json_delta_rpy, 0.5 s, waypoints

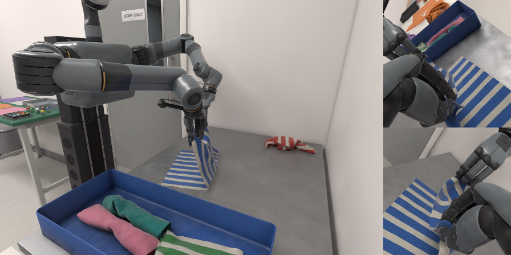R 511 1 973, -1 5 -100, -26 96 5, 0, tips 17 43 121, 24 57 125, 6 57 125, -13 52 121. L 458 171 975, 1 -2 -100, -9 100 -3, 0, tips 17 -43 121, 24 -57 124, 6 -57 124, -13 -52 121. Base. Camera 855 -632 1260, -46 83 -32, 88 48 0

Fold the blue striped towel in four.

{"right": {"position": {"x": 60.1, "y": 19.2, "z": 23.5}, "rotation": {"roll": 0.0, "pitch": -0.1, "yaw": -0.1}, "thumb": {"thumb_x": 2.3, "thumb_y": 16.2, "thumb_z": -7.3}, "index": {"index_x": -0.9, "index_y": -12.3, "index_z": -4.5}, "middle": {"middle_x": 0.0, "middle_y": -6.9, "middle_z": -3.0}, "ring": {"ring_x": -0.1, "ring_y": 0.4, "ring_z": -0.1}}, "left": {"position": {"x": 60.1, "y": 18.6, "z": 22.6}, "rotation": {"roll": 0.1, "pitch": 0.0, "yaw": 0.0}, "thumb": {"thumb_x": 2.4, "thumb_y": -15.2, "thumb_z": -6.8}, "index": {"index_x": -1.0, "index_y": 11.8, "index_z": -4.9}, "middle": {"middle_x": 0.0, "middle_y": 5.2, "middle_z": -2.4}, "ring": {"ring_x": -0.1, "ring_y": 0.1, "ring_z": 0.0}}, "base": {"forward": -0.2, "left": 0.0, "turn_left": 0.0}}
